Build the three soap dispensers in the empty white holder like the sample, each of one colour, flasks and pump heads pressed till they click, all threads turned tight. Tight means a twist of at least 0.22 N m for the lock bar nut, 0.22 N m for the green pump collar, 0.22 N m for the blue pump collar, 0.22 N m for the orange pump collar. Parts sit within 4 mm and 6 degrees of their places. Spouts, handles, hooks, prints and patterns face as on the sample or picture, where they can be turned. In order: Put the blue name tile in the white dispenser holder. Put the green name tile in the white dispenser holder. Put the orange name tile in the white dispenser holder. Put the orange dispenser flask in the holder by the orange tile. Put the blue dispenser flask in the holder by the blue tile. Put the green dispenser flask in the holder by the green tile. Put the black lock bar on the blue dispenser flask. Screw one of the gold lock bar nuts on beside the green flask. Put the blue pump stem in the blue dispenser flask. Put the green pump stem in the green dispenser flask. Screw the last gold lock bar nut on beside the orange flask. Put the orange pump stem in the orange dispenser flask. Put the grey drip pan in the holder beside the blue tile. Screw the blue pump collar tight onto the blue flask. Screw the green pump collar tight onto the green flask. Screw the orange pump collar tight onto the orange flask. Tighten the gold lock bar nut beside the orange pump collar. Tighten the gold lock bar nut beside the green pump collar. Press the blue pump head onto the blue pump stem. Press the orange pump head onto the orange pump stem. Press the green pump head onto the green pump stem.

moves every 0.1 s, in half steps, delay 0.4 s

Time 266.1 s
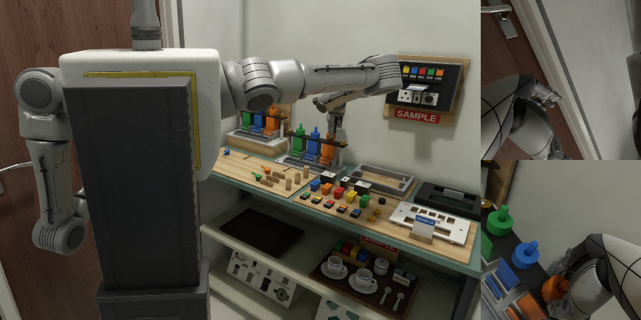C522 R599611591501600498533502594032t514525634i526574635m506573635r489547560e597532483 L367541471468410470594465506104t509510633i525388635m506387635r489387631e377629435

R496498491t500500499i500500501m500499500
R495498488502500501500t500499500i500501500m500501500
R496496486
R495496484502500501500t500498500i499500499m500500499
R494496483503500499500m500499499
R503496479t499495500i499501499m500502499
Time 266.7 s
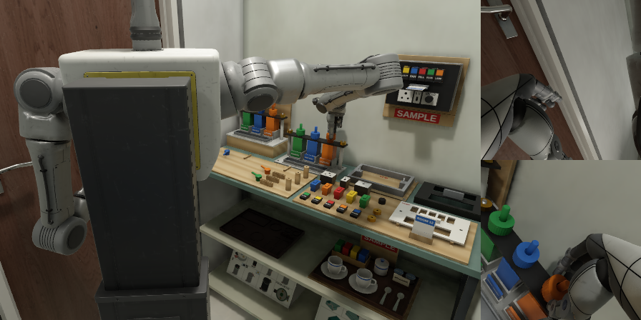C522 R599611590501600498533502594034t514525634i526575636m506575635r489547560e597532483 L367541471468410470594465506104t509510633i525388635m506387635r489387631e377629435

R520498472t499493500i499504499m500505499r500498505
R527498467t499492500i498504499m500507499r500497507
R526498462t499495500i498501499r500497507
R512496461i498497499m500503500r500499506
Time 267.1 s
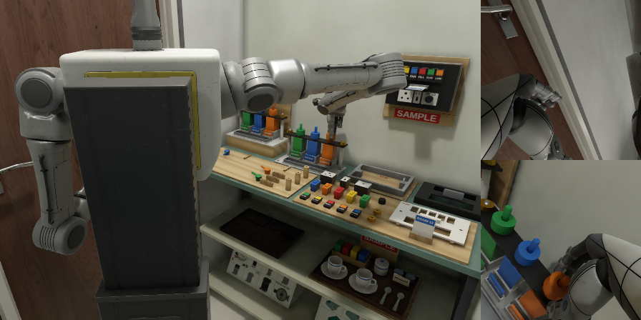C522 R598610589501600500533500595042t514523634i526582636m506581636r489547560e598530480 L367541471468410470594465506104t509510633i525388635m506387635r489387631e377629435

R498498462i499497500
R483498468i500497500m500499500r500500503
R470498472i501498501
R460498482
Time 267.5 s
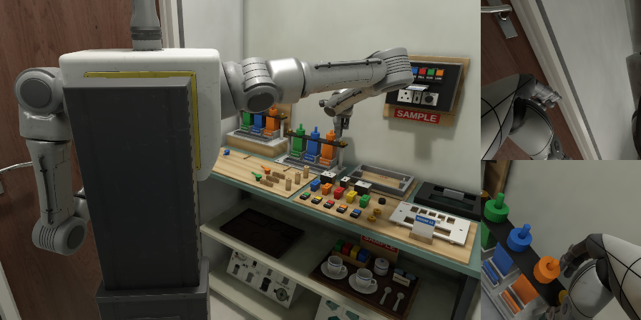C522 R604610582501600500533500594057t513515634i525590635m506588635r489543568e599527476 L367540471468410470594465506104t509510633i525388635m506387635r489387631e377629435

R451498494i502499501
R448498508
R452500521i503503500
R460502531i502503500m502501501
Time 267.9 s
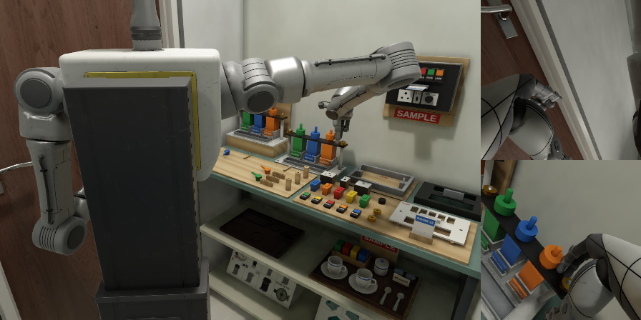C522 R601610576501600500533500594056t513515634i523586635m506587635r489543571e601524471 L367540471468410470594465506104t509510633i525388635m506387635r489387631e377629435

R470504538i500501500m502507502e493522533
R484506541m502511503e490520538
R500506541m502515504
R516506534m501515503
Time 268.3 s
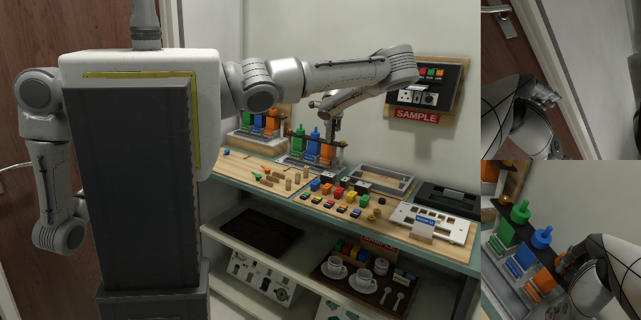C522 R591610577501600501534499594051t513515634i526586636m505578633r489543571e600526472 L367541470468410470594465506104t509510633i525388635m506387635r489387631e377629435

R527500522m500510501
R537494507m499506500
R541494495502500501500m499498500
R542496486m499494499
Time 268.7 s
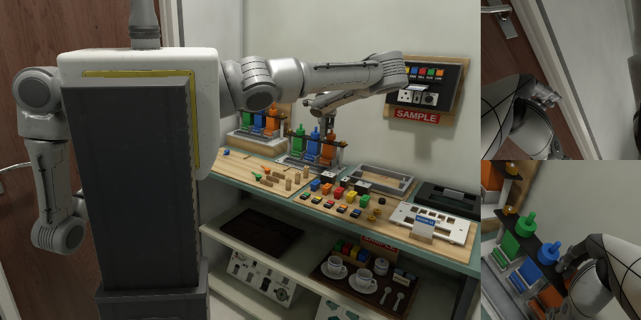C522 R589611586501600500533500594056t513515634i526587636m508587636r489543571e599530479 L367541471468410470593465506104t509510633i525388635m506387635r489387631e377628434

R538498480
R532498472m499496499
R525498463m500498500
R513498459i499494499
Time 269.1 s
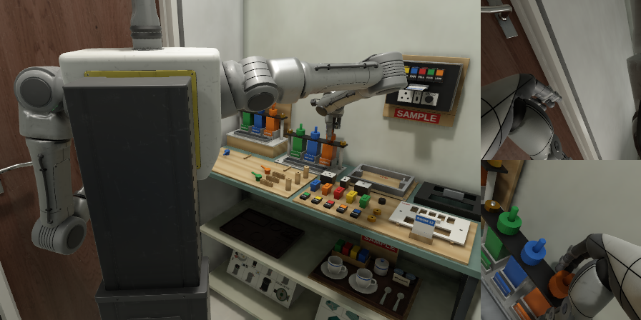C522 R597611588500600500533500595059t513515634i526587636m507592636r489543571e598530480 L367540471468410470594465506104t509510633i525388635m506387635r489387631e377628434

R496498461
R482498467i499494499
R470498472i500499500
R460498482
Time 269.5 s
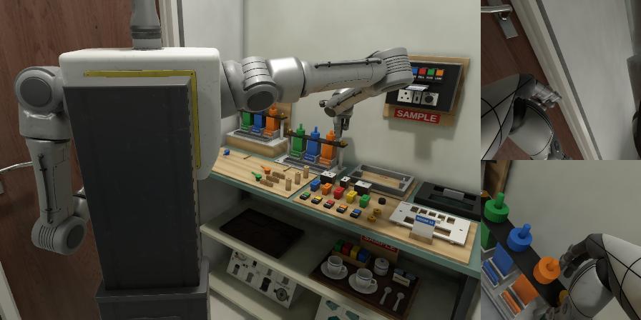C522 R604611582500600500533500594057t513515634i526590636m507587635r489543571e599527476 L367541471468410470594465506104t509510633i525388635m506387635r489387631e377628434

R452498496
R450498509i502502501
R453500520i502504501
R459502530
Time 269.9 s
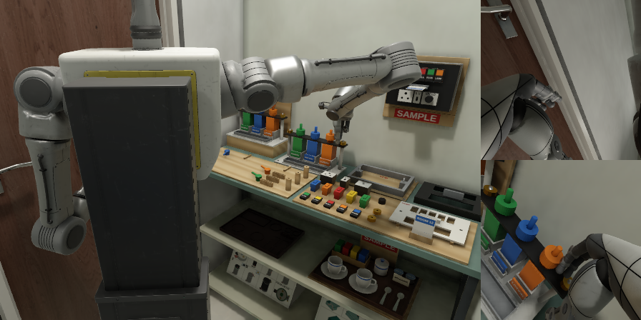C522 R601611575500600500533499594054t513515634i524584635m507587635r489543571e601524471 L367541471468410470594465506104t509510633i525388635m506387635r489387631e377628434

R470504538i500501500m502508501
R486506542m501511502
R500506541m501514503
R517504532m500514503
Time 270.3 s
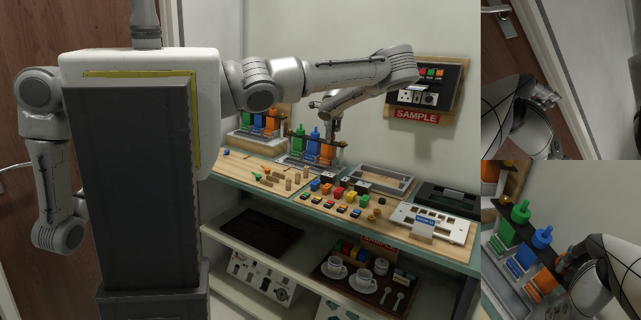C522 R591610577500600501534499594051t513515634i526586636m506579634r489543571e600526472 L367540470468410470594465506104t509510633i525388635m506387635r489387631e377628434

R528500520m500510501
R537496507m499506500e497496510 Le500502500
R542494498m499500500
R541494488m499494500
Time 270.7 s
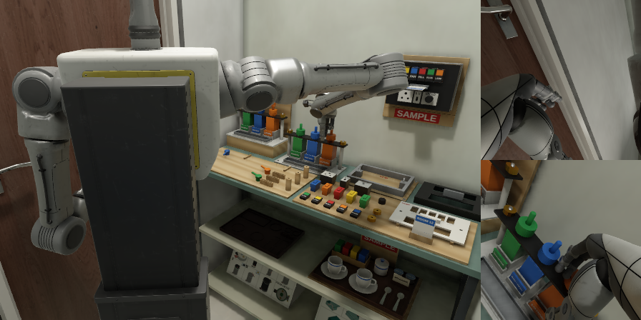C522 R588611586500600500533500595056t513515634i526587636m508587636r489543571e599531478 L367541471468410470593465506104t509510633i525388635m506387635r489387631e377628434

R539498478
R534498471m500495499
R525498463
R512498461i498494499
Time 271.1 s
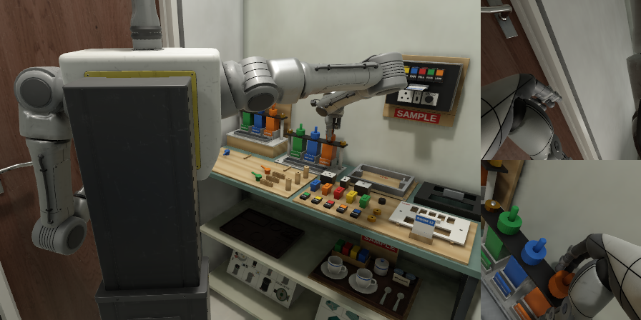C522 R597611588500600500533500595059t513515634i526587636m507593636r489543571e598531480 L367540471468410470594465506104t509510633i525388635m506387635r489387631e377629434

R498498462
R483498465i499493499
R468498471i500499500
R460498482i501500501
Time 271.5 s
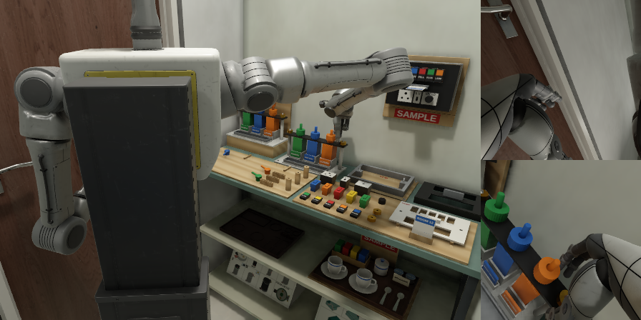C522 R604611582500600500533500594058t513515634i526591636m507587635r489543571e599528476 L367540471468410470594465506104t509510633i525388635m506387635r489387631e377629434

R452500496i502502501
R451500510
R453500520i502504500
R459502530
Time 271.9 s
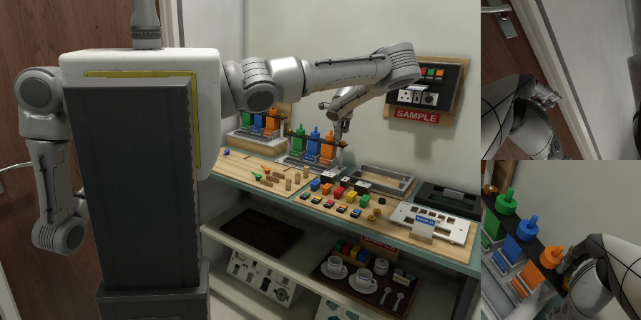C522 R600611575500600500533499594055t513515634i524584635m507587635r489543571e601524471 L367541471468410470594465506104t509510633i525388635m506387635r489387631e377629434

R470504538m502507502
R484504541m502511503
R500506541i499500500m501514503
R516504534m500514502
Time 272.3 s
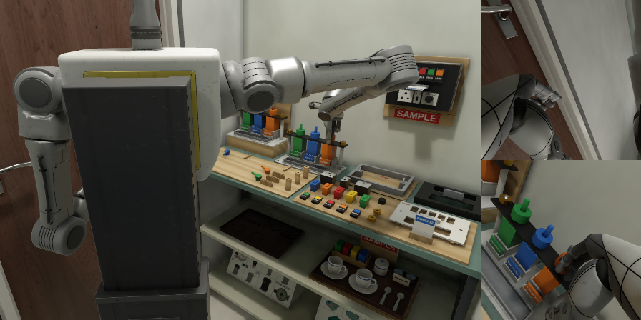C522 R591611577500600501534499594052t513515634i526586635m506580633r489543571e600526472 L367540470468410470594465506104t509510633i525388635m506387635r489387631e377629434

R527500522m499510501
R540496515t500503500i500496500m499497500
R548500513t500505500i500498500m499495499
R538502510t501509500i500496500m499492499r500501498e497504514
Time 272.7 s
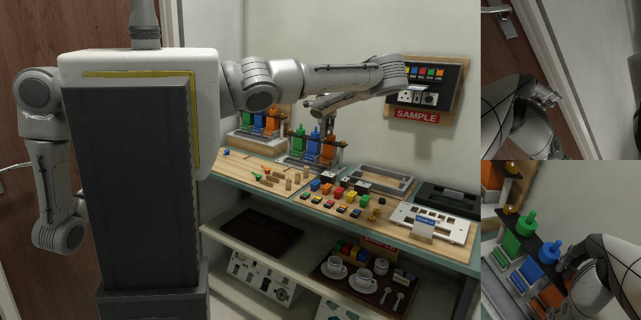C522 R588612586500600500533500595056t513515634i526587635m508587636r489543571e599531478 L367541471468410470593465506104t509510633i525388635m506387635r489387631e377629435

R518500505t501514498i500494499m500492498r500500497e497502510
Rt501514498i500493500m500492499r500500497e498500504
Rt499494500i500501500m500500501r500500502
Rt498491501m500503501r500500503
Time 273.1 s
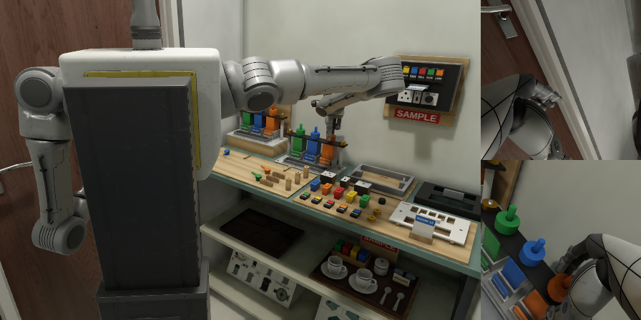C522 R598612590499600500533500594052t513518634i525585635m507587635r489543571e598533481 L367540470468410470594465506104t509510633i525388635m506387635r489387631e377629434

R495496493t498488501i500505500m500504501
R489492483i500505500m500504500
R498490474t500497500
R516494470i500502500
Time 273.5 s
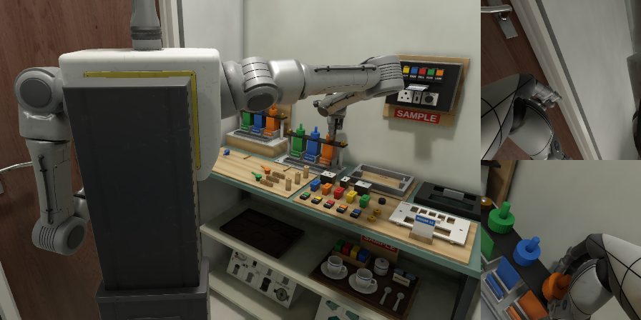C522 R599613590500600500533500594041t514524633i525581635m507582635r489544570e598532482 L367541471468410470594465506104t509510633i525388635m506387635r489387631e377629434

R526498469
R524500465
R512500461i499493500
R499498461i499492500
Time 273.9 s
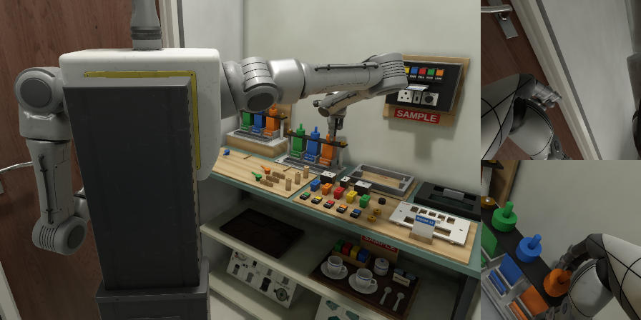C522 R599612587500600500533500595057t513515634i526589635m507587635r489544572e598531480 L367541471468410470594465506104t509510633i525388635m506387635r489387631e377629435

R484498464i500491500
R468498471i500493500
R457498479i501497500
R449498488i501500500
